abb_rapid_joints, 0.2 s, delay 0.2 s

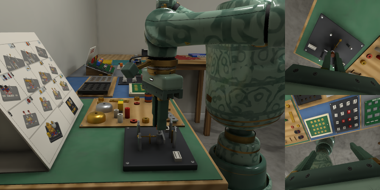R joints 131 58 -79 123 -110 144 -164, 332 -245 302, 0 0 -100, 0 -100 0, 110. L joints 103 79 -98 114 -124 104 23, 417 400 59, 0 0 -100, 34 -94 0, 13. Torso joints 295. Base. Camera 488 893 266, -6 -96 -27, -100 6 1
T_ROB_R: MoveAbsJ [130.8,57.8,-78.6,122.6,-110.1,144.3,-163.5], vmax, fine, tool0;
T_ROB_R: g_MoveTo 110.0;
T_ROB_L: MoveAbsJ [103.3,78.8,-98.2,114.2,-123.7,103.9,22.7], vmax, fine, tool0;
T_ROB_L: g_MoveTo 12.7;
Set_torso [294.9];
Set_base [0.0,0.0,0.0];

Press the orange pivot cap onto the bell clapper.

T_ROB_L: MoveAbsJ [102.3,78.8,-98.4,114.3,-123.7,102.6,23.3], vmax, fine, tool0;
T_ROB_L: g_MoveTo 0.0;
Set_base [-0.1,0.2,0.0];
